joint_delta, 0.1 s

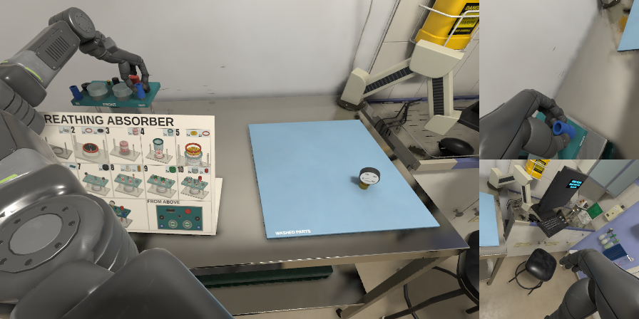R joints 122 66 -61 94 89 -114 28, 365 -386 483, 0 0 -100, 100 0 0, 96, tips 15 -12 123, 21 106 124, 4 106 125, -13 107 122, -28 104 102. L joints 88 91 -76 54 102 -67 -33, 351 754 196, 1 1 -100, -99 -14 -1, 15, tips 15 -32 124, 23 -62 125, 6 -62 125, -10 -43 56, -22 -42 51. Torso joints 379. Base. Head 41 45. Camera 51 55 552, 53 46 -71, 66 -75 0

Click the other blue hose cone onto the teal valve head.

Rt500500500 L493501494500509510497485t501491498i499505498m500505498r500501500l500500500 B500500500
